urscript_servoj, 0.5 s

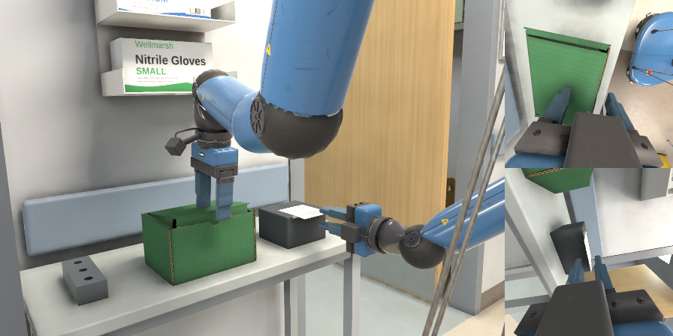R joints -21 -20 74 -136 -45 56, 436 -198 76, 99 -15 0, 0 0 100, 23. L joints -23 19 84 -2 -97 -76, 541 30 129, 11 -2 -99, -98 15 -11, 66. Torso joints 781. Base. Camera -74 509 333, 71 -68 -16, -69 -72 -3
servoj([-0.3614, -0.3542, 1.2983, -2.3815, -0.7900, 0.9810]) # right
rq_move(193) # right
servoj([-0.3951, 0.3366, 1.4652, -0.0265, -1.6909, -1.3320]) # left
rq_move(76) # left
set_torso([0.781])
set_base([0.000, 0.000, 0.0000])

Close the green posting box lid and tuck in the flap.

servoj([-0.3640, -0.3518, 1.2959, -2.3753, -0.7920, 0.9703]) # right
servoj([-0.3923, 0.3459, 1.4032, -0.0231, -1.6629, -1.3334]) # left
set_base([0.000, 0.000, -0.0001])
